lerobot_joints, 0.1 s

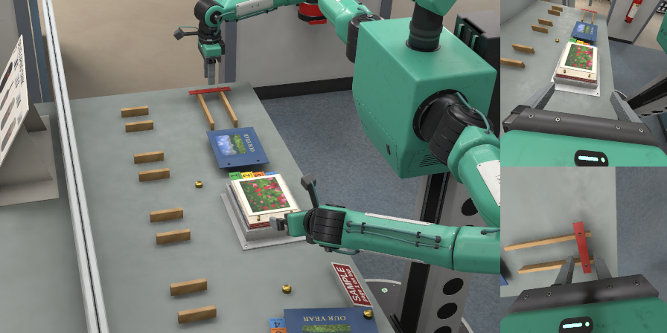R joints 89 94 -93 109 -90 86 16, 428 -569 73, 0 2 -100, -1 -100 -2, 38. L joints 108 80 -122 127 140 -44 106, 416 214 124, -1 -84 -54, -100 1 0, 110. Torso joints 626. Base. Camera 924 1451 1170, -25 -79 -57, -96 28 3
{"right_j1.pos": 89.0, "right_j2.pos": 93.9, "right_j3.pos": -92.5, "right_j4.pos": 109.2, "right_j5.pos": -90.1, "right_j6.pos": 85.9, "right_j7.pos": 15.8, "right_grip.pos": 35, "left_j1.pos": 108.0, "left_j2.pos": 79.9, "left_j3.pos": -121.6, "left_j4.pos": 127.4, "left_j5.pos": 139.6, "left_j6.pos": -43.9, "left_j7.pos": 106.4, "left_grip.pos": 100, "t1.pos": 625.9, "forward.pos": 0.0, "left.pos": 0.0, "turn_left.pos": 0.0}

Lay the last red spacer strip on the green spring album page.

{"right_j1.pos": 88.8, "right_j2.pos": 94.0, "right_j3.pos": -92.7, "right_j4.pos": 109.2, "right_j5.pos": -90.4, "right_j6.pos": 85.7, "right_j7.pos": 15.6, "right_grip.pos": 35, "left_j1.pos": 108.0, "left_j2.pos": 79.9, "left_j3.pos": -121.6, "left_j4.pos": 127.4, "left_j5.pos": 139.6, "left_j6.pos": -43.9, "left_j7.pos": 106.4, "left_grip.pos": 100, "t1.pos": 626.0, "forward.pos": 0.0, "left.pos": 0.1, "turn_left.pos": 0.0}
